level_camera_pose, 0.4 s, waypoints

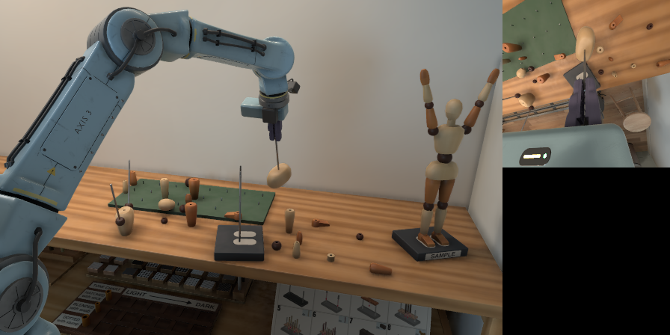R 65 269 970, 11 95 30, 94 1 -35, 3. Camera 541, 1 34 94, 100 -2 0
R516567493511595530594501465003

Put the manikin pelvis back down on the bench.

R490564496506599510600494503000
